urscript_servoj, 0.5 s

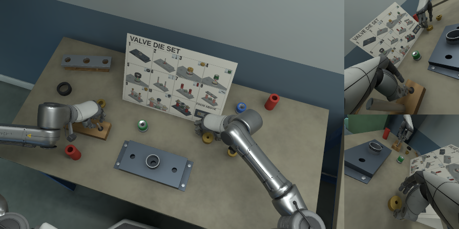R joints 55 66 -46 110 100 -65 -27, 609 -226 52, 0 0 -100, 23 97 0, 53, tips 13 16 134, 26 86 136, 6 85 135, -11 43 72. L joints 74 82 -79 141 56 -51 56, 534 198 90, 0 0 -100, -83 56 0, 7, tips 16 -34 134, 17 -67 136, 7 -47 80, -11 -43 72. Torso joints 666. Base. Camera 174 -203 1157, 40 11 -91, 26 -97 -1
servoj([0.9586, 1.1526, -0.8101, 1.9220, 1.7515, -1.1274, -0.4733]) # right
rq_move(125) # right
set_thumb([0.013, 0.016, 0.134]) # right
set_index([0.026, 0.086, 0.136]) # right
set_middle([0.006, 0.085, 0.135]) # right
set_ring([-0.011, 0.043, 0.072]) # right
servoj([1.2954, 1.4239, -1.3833, 2.4555, 0.9812, -0.8942, 0.9695]) # left
rq_move(237) # left
set_thumb([0.016, -0.034, 0.134]) # left
set_index([0.017, -0.067, 0.136]) # left
set_middle([0.007, -0.047, 0.080]) # left
set_ring([-0.011, -0.043, 0.072]) # left
set_torso([0.666])
set_base([0.000, 0.000, 0.0000])

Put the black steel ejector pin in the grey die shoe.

rq_move(124) # right
set_thumb([0.013, 0.017, 0.134]) # right
servoj([1.2551, 1.4113, -1.3916, 2.4487, 0.9245, -0.8845, 0.9836]) # left
rq_move(240) # left
set_thumb([0.016, -0.035, 0.134]) # left
set_index([0.017, -0.065, 0.136]) # left
set_middle([0.007, -0.047, 0.079]) # left
set_base([0.000, 0.000, -0.0002])
